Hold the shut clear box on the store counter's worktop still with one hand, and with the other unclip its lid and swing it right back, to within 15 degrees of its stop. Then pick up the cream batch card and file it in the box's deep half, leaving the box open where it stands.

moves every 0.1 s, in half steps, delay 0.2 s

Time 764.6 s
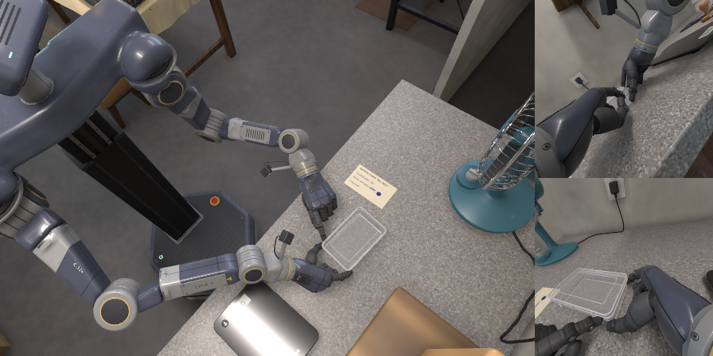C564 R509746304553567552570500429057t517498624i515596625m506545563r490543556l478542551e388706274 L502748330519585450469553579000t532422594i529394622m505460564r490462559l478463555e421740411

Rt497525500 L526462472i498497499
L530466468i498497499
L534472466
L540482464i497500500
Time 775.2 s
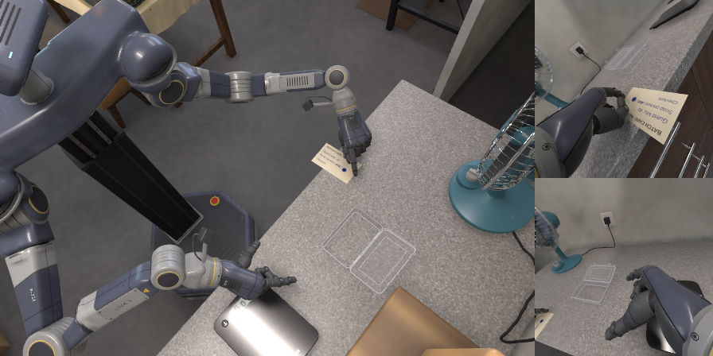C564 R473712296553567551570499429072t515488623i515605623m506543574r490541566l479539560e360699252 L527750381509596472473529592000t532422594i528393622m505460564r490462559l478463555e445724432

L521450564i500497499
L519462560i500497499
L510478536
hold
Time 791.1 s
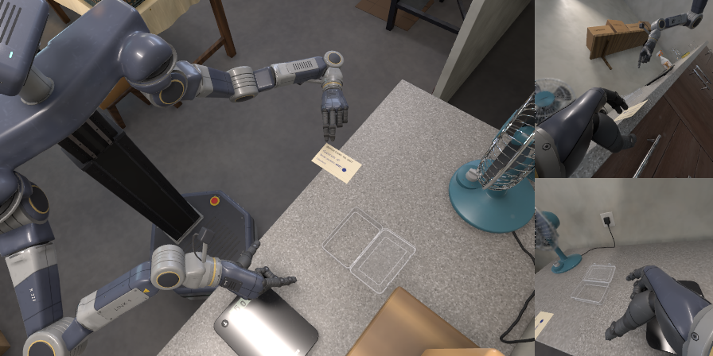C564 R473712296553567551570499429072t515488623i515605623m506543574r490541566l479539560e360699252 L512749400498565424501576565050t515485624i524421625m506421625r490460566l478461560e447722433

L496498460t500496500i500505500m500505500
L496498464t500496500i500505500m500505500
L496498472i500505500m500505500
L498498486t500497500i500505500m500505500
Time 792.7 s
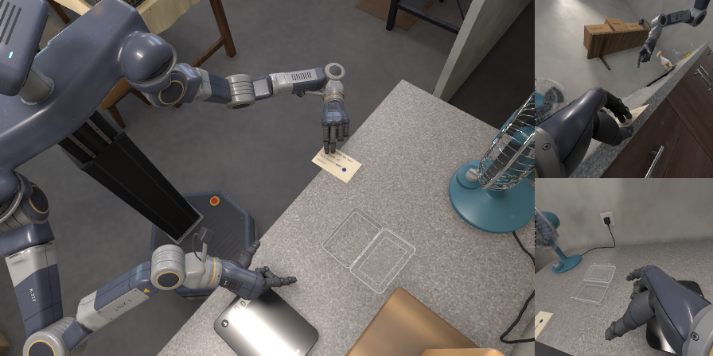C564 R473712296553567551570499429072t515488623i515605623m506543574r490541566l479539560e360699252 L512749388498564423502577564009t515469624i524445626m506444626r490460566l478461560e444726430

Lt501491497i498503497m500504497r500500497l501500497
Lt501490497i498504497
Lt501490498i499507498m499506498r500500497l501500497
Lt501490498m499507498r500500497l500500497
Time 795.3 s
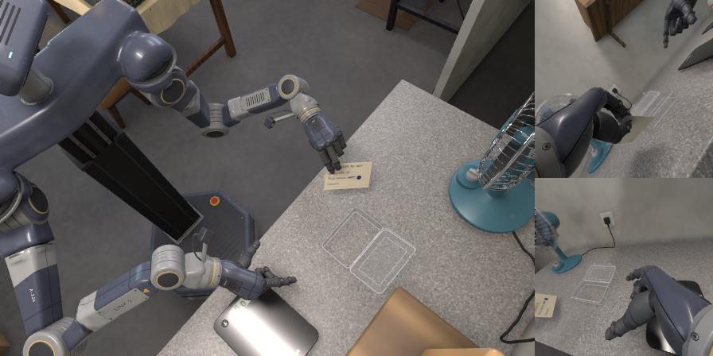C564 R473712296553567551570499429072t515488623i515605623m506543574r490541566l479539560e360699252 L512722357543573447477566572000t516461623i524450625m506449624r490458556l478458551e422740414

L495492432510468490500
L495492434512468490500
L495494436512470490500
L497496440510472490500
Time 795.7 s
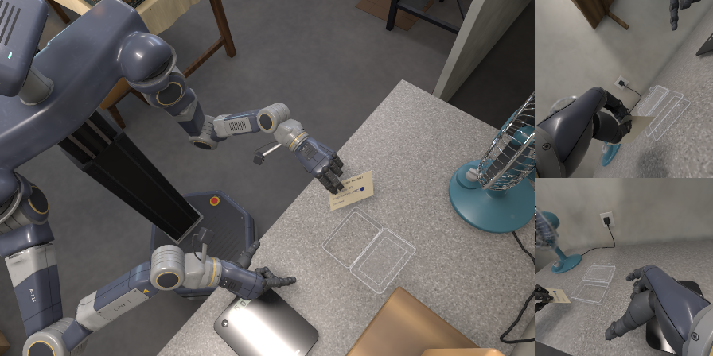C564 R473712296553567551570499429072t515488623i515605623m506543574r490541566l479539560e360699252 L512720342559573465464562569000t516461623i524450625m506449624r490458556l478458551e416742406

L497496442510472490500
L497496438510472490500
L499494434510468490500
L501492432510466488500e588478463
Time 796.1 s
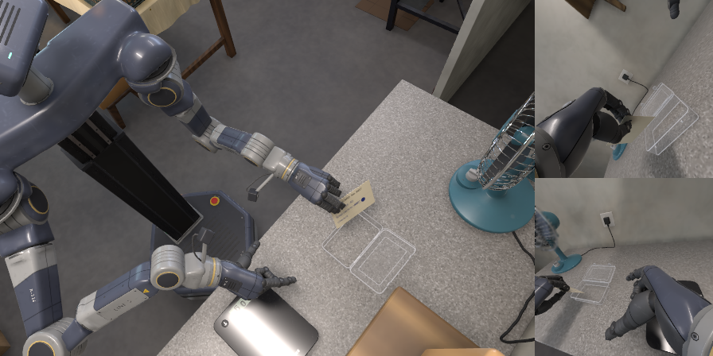C564 R473712296553567551570499429072t515488623i515605623m506543574r490541566l479539560e360699252 L511719329569571485454559566000t516461623i524450625m506449624r490458556l478458551e420742403

L499492434510468488500
L499502448508474490500
L496520466504482494500
L496524484502490496500
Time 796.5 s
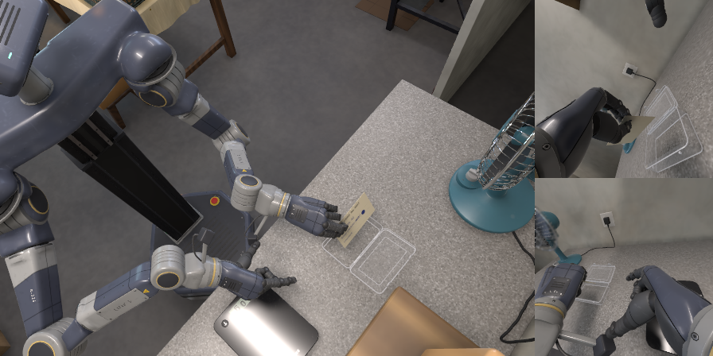C564 R473712296553567551570499429072t515488623i515605623m506543574r490541566l479539560e360699252 L512718315575565507444559558000t516461623i524450625m506449624r490458556l478458551e437737395

L498512496t499493498i498506498m499505497r500499500
hold
hold
hold
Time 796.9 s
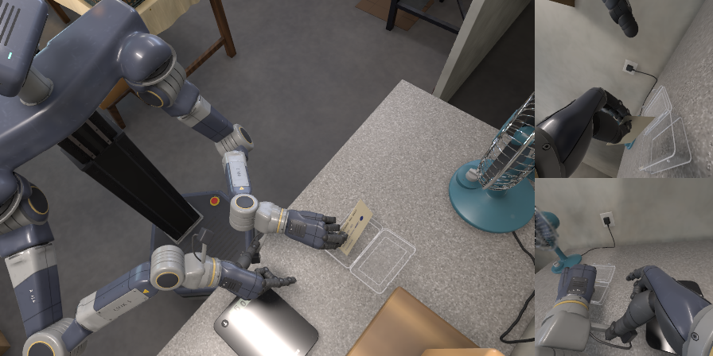C564 R473712296553567551570499429072t515488623i515605623m506543574r490541566l479539560e360699252 L512722312576563514441559555000t516461623i524450625m506450624r490457556l478458551e441736391

hold
hold
L498500502
hold
L500500502
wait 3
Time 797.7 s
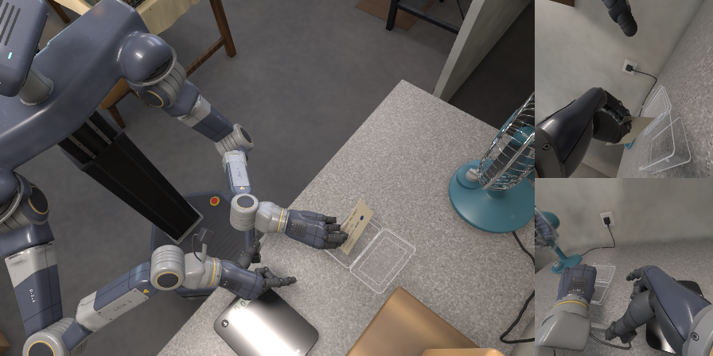C564 R473712296553567551570499429072t515488623i515605623m506543574r490541566l479539560e360699252 L512722312576563513441559555000t515461623i523450625m505450623r490457556l478458551e440736391

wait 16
Lt499492497m500505498
hold
hold
hold
hold
hold
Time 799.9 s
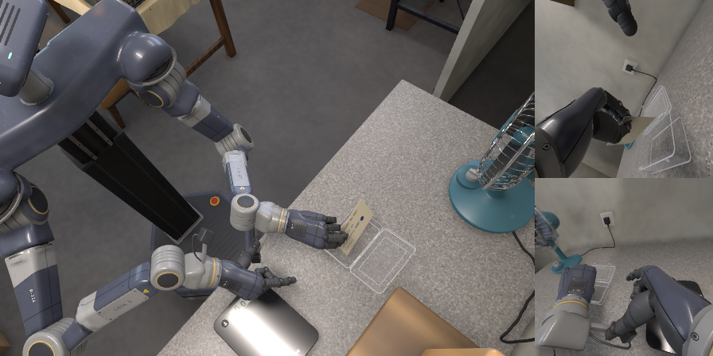C564 R473712296553567551570499429072t515488623i515605623m506543574r490541566l479539560e360699252 L512722312576563513441559555000t515461623i523450625m506450624r490457556l478458551e441736391

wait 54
Lt498492498m500506497
hold
hold
hold
hold
hold
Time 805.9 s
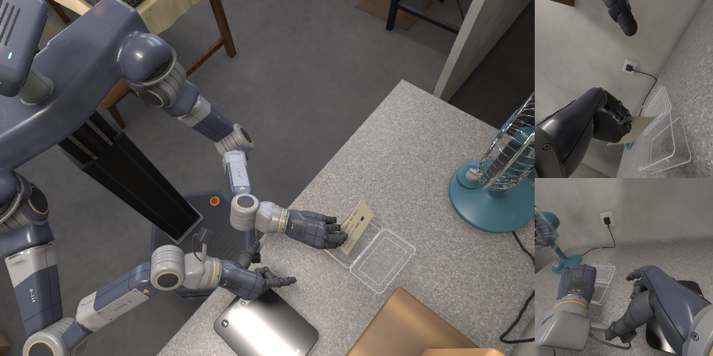C564 R473712296553567551570499429072t515488623i515605623m506543574r490541566l479539560e360699252 L512722312576563513441559555000t514462623i523451625m506450624r490457556l478458551e441736391

Lt499491497i499506498
hold
hold
hold
hold
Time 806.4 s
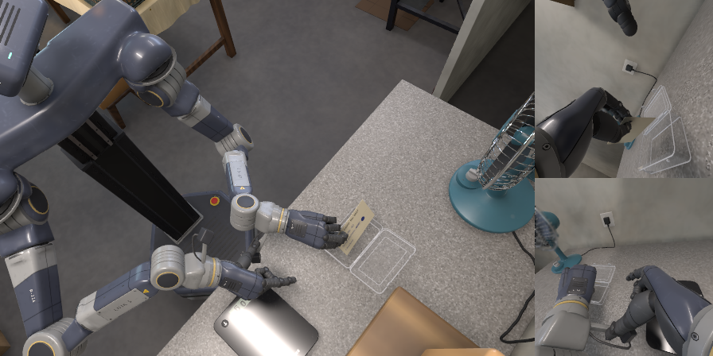C564 R473712296553567551570499429072t515488623i515605623m506543574r490541566l479539560e360699252 L512722312576563513441559555000t514462623i524451625m506450624r490457556l478458551e441736391

hold
hold
hold
Lt500490497m499506497
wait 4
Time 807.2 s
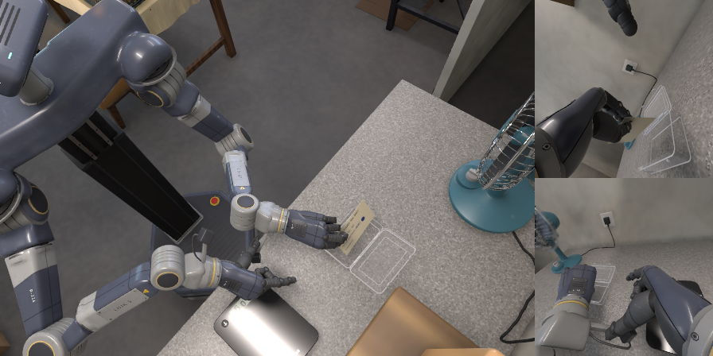C564 R473712296553567551570499429072t515488623i515605623m506543574r490541566l479539560e360699252 L512722312576563513441559555000t515462624i524451625m506450624r490457556l478458551e441736391

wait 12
Lt501490496m500507496
hold
hold
hold
hold
hold
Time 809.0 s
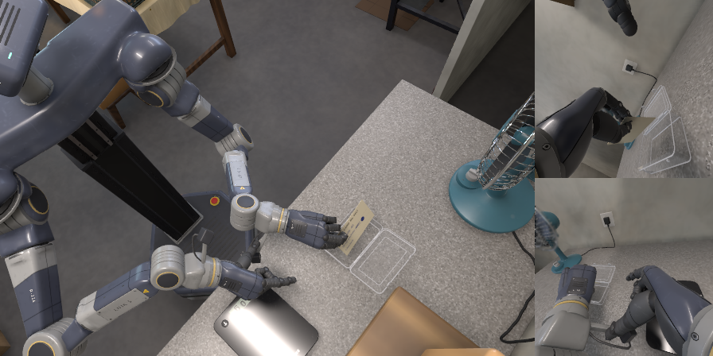C564 R473712296553567551570499429072t515488623i515605623m506543574r490541566l479539560e360699252 L512722312576563513441559555000t515462623i524451625m507451624r490457556l478458551e441736391

hold
hold
hold
hold
hold
hold
hold
hold
hold
hold
hold
Lt501489497
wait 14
Lt502489496i498505498
hold
hold
hold
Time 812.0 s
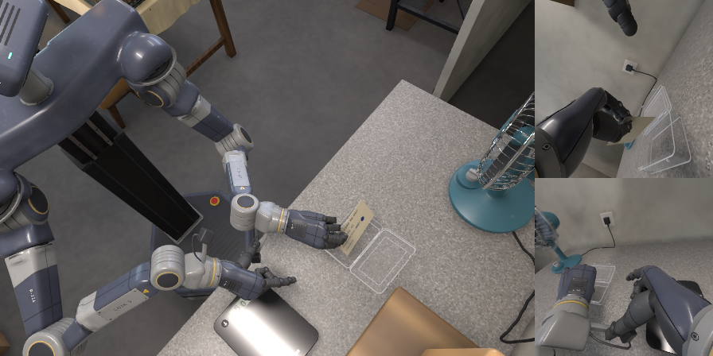C564 R473712296553567551570499429072t515488623i515605623m506543574r490541566l479539560e360699252 L512722312576563513441559555000t516462624i524451625m507451624r490457556l478458551e441736391

hold
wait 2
R488492486 L500506502492506498500
R476484470 L500514500484512498500
R468476458e460480482 L500522500482516496500
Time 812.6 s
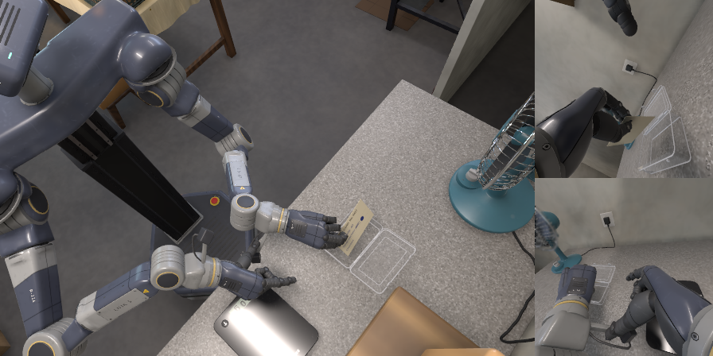C564 R473712296553567552570499429072t515488623i515605623m506543574r490541566l479539560e360699252 L512722312577563512442560555000t516462624i524450625m507451624r490457556l478458551e441736391

R465474454e454474479 L502530500482514496500
R463474452 L504538498488508498500
R466476456 L504540496
R474482464 L502534498
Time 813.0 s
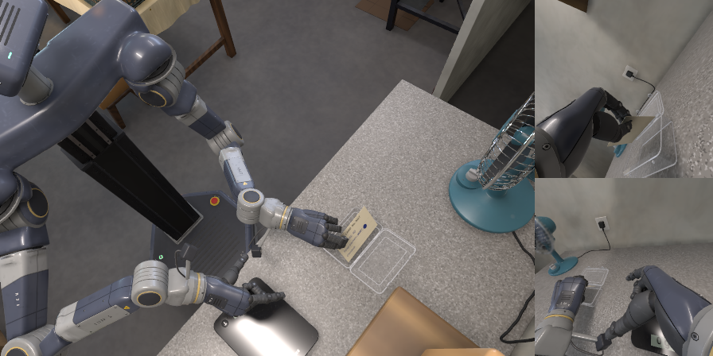C564 R466707286553567551570499429072t515488623i515605623m506543574r490541566l479539560e352695249 L513728311578562497448568552000t516462624i524450625m507451624r490457556l478458551e432739396

R480486474 L500526500
R488490488 L500514502
R494496498 L500504502
hold
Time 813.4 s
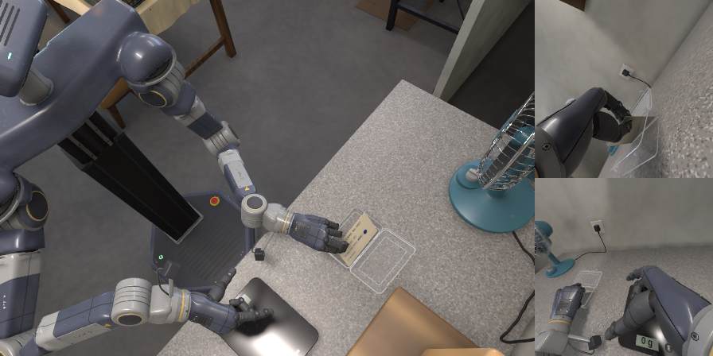C564 R461704278553567551570499429072t515488623i515605623m506543574r490541566l479539560e344693247 L514735310578562496449568552000t516462624i524450625m507451624r490457556l478458551e429740397

hold
hold
hold
R500498504
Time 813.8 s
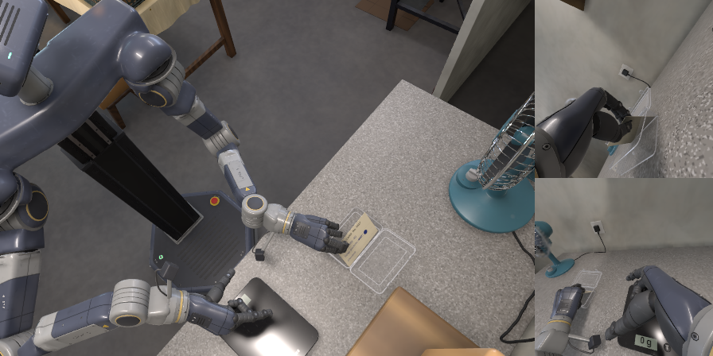C564 R461704278553567551570499429072t515488623i515605623m506543574r490541566l479539560e343693247 L514736310578562496449568552000t516462624i524450625m507451624r490457556l478458551e429740397

L500496502
hold
R500500502
hold
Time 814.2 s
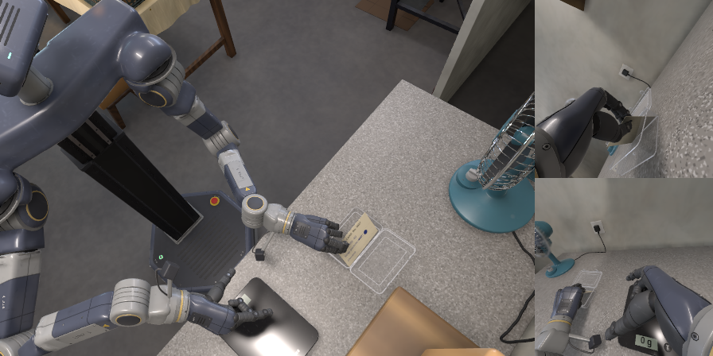C564 R461704278553567551570499429072t515488623i515605623m506543574r490541566l479539560e343693247 L514735310578562496449568552000t516462624i524450625m507451624r490457556l478458551e429740397

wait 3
Lt501493498i499503499m499504498
Lt500498500i500501500m500501500
Lt500501500i500499500m500499500
Lt500502500i500497500m500498500
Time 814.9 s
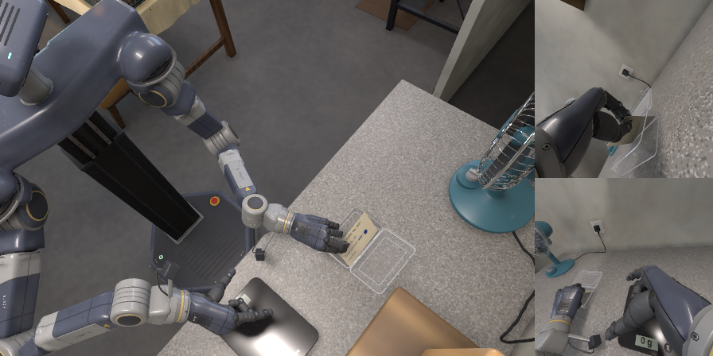C564 R461704278553567551570499429072t515488623i515605623m506543574r490541566l479539560e344693247 L514735310578562496449568552000t516462624i524450625m507451624r490457556l478458551e429740397

Lt500503499i500495500m500496499
Lt500505500i500493500m500493500r500500501l500500501
Lt500507501i500491500m500490501r500502503l500502504
Lt499504501i500493500l500501503
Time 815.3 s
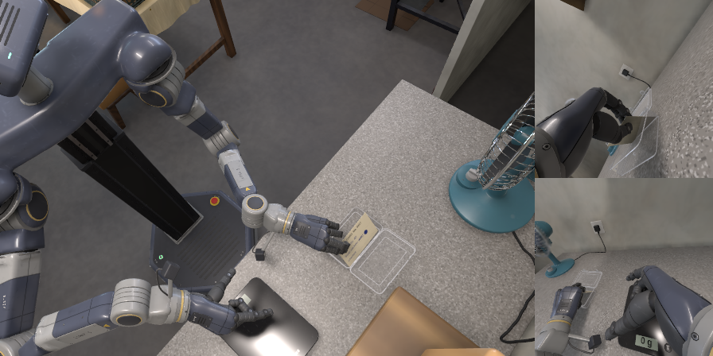C564 R461704278553567551570499429072t515488623i515605623m506543574r490541566l479539560e344693247 L514735310578562496449568552003t516465624i524446625m507447624r490457556l478458551e429740397

Lt499501500m499495501r500502506l501502505
Li500498500r500501505l500500503
Lt500499500r500500504l500500503
Lr500500502l500500502
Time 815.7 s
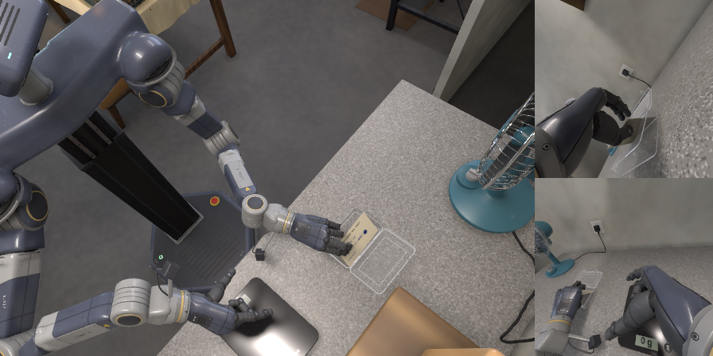C564 R461704278553567551570499429072t515488623i515605623m506543574r490541566l479539560e344693247 L514735310578562496449568552016t515469624i524438625m507438625r490459561l478460556e429740397

L496498504r500500502
L492496506502500502500r500500502
L488498508504502504500r500500502l501500501
L486504510504500504500
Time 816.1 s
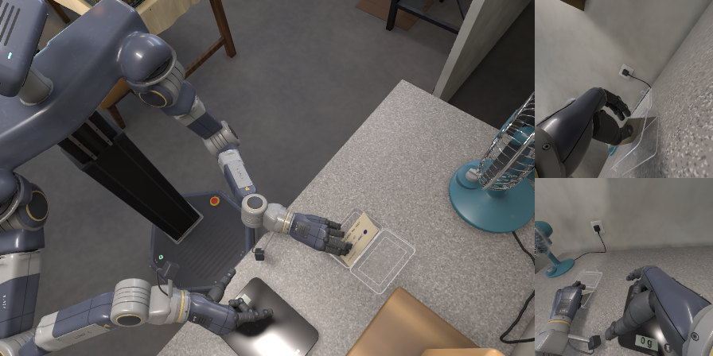C564 R461704278553567551570499429072t515488623i515605623m506543574r490541566l479539560e344693247 L513735311578562496449568552016t515469624i524438625m506438625r490460565l478460558e429740397

L486508514504500502500
L486502514502500502500l500501501
L486494516
L486490516
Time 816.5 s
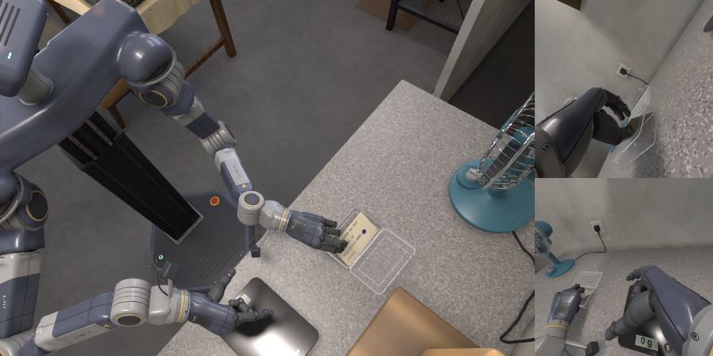C564 R461704278553567551570499429072t515488623i515605623m506543574r490541566l479539560e344693247 L511736313577564498447565555016t515469624i524438625m506438625r490460566l479460559e426741398

L484484516
L480472518
L480458526
L482442540
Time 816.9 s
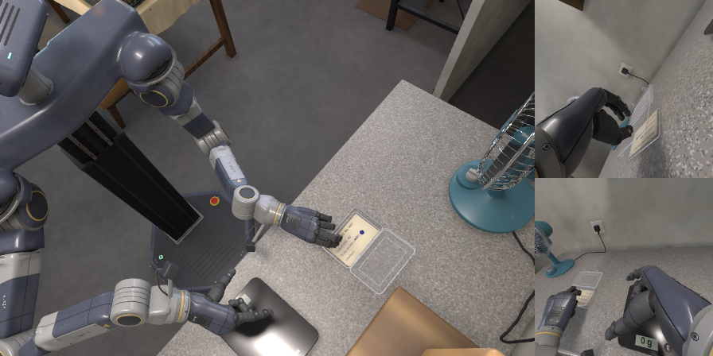C564 R461704278553567551570499429072t515488623i515605623m506543574r490541566l479539560e344693247 L507733316576564497447565555016t515469624i524438625m506438625r490460566l478461560e422742399

L491436556
L517444570
L543456580
L555464585
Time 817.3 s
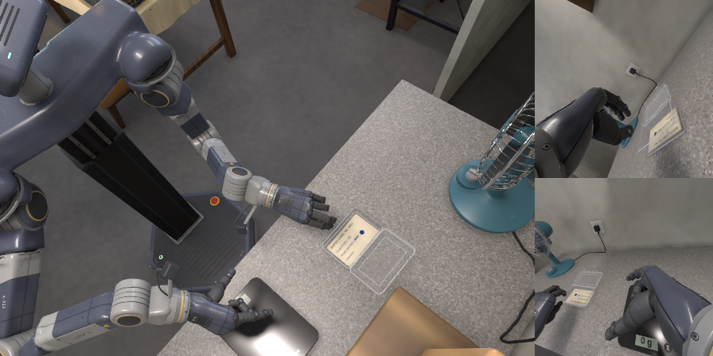C564 R461704278553567552570499429072t515488623i515605623m506543574r490541566l479539560e344693247 L505721325576564497447565555016t515469624i524438625m506438625r490460566l478461560e416742400

L557466585e522498514
L555466583e534496518
R498498502 L551470579e536494520
L543472566e536492520
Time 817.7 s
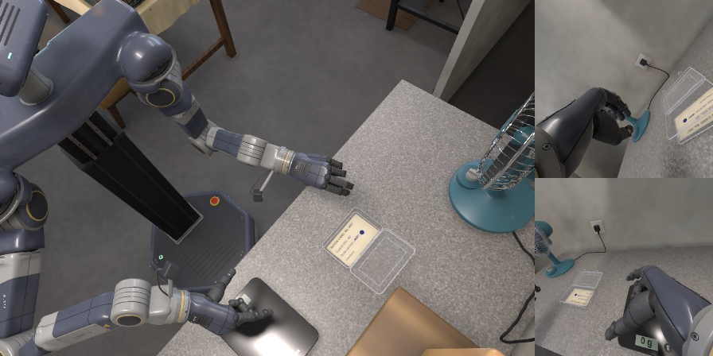C564 R461704278553567551570499429072t515488623i515605623m506543574r490541566l479539560e344693247 L517713344576564498447565554016t515469624i524438625m506438625r490460566l478461560e417742402

L533480550e530492518
L516490524e516494508
L502496508
L496498500500500500500
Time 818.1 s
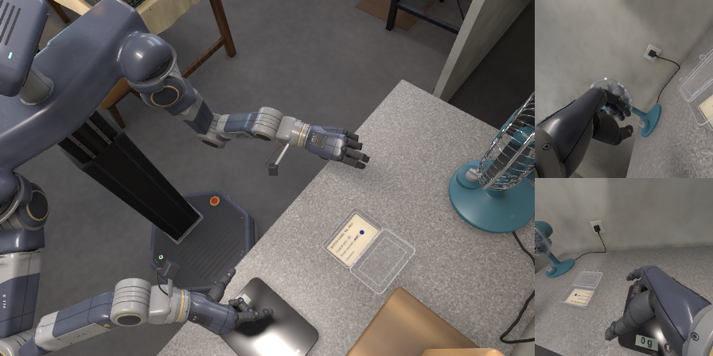C564 R461704279553567551570499429072t515488623i515605623m506543574r490541566l479539560e344693247 L526708356576564498447565555016t515469624i524438625m506438625r490460566l478461560e424741406

hold
hold
hold
hold
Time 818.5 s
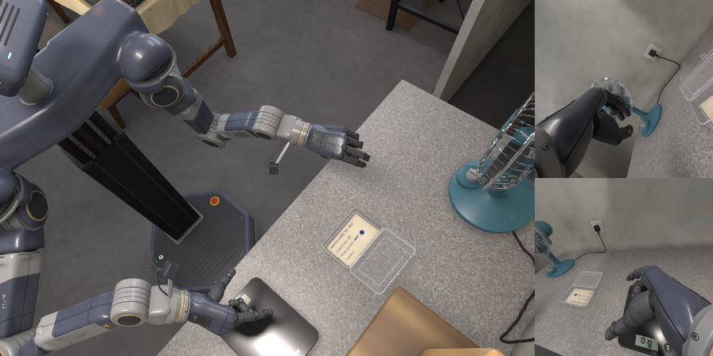C564 R461704278553567551570499429072t515488623i515605623m506543574r490541566l479539560e344693247 L526708356576565498447565555016t515469624i524438625m506438625r490460566l478461560e424741406

hold
hold
hold
hold
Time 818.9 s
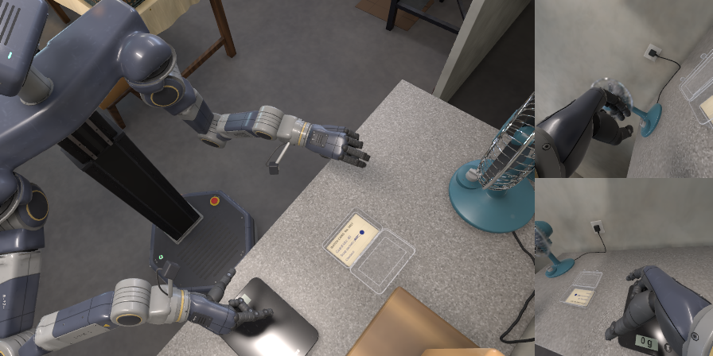C564 R461704279553567551570499429072t515488623i515605623m506543574r490541566l479539560e344693247 L526708356576565498447565555016t515469624i524438625m506438625r490460566l478461560e424741406

hold
hold
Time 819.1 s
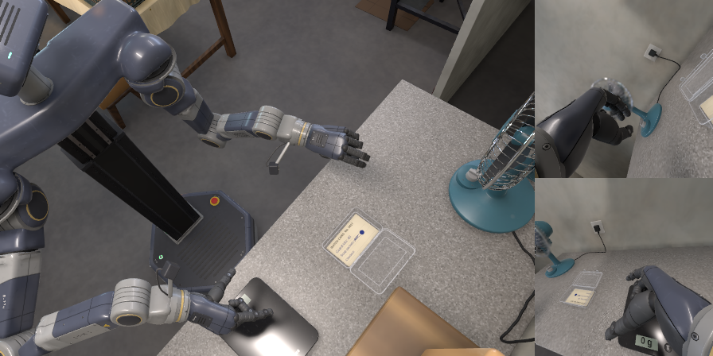C564 R461704278553567551570499429072t515488623i515605623m506543574r490541566l479539560e344693247 L526708356576565498447565555016t515469624i524438625m506438625r490460566l478461560e424741406

hold
hold
hold
hold
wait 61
done
